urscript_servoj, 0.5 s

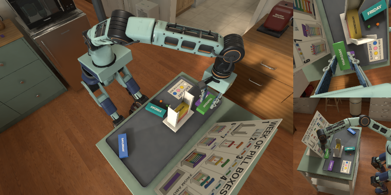R joints 11 57 48 56 -40 81 -59, 664 111 129, 1 -1 -100, -100 4 -1, 39. Torso joints 326. Camera 751 -319 717, -44 37 -82, 73 68 -9
servoj([0.1867, 0.9914, 0.8391, 0.9788, -0.6901, 1.4080, -1.0357])
rq_move(184)
set_torso([0.326])

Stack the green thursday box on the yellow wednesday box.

servoj([0.3752, 0.7836, 0.9246, 1.1688, -0.6054, 1.4599, -1.0597])
rq_move(204)
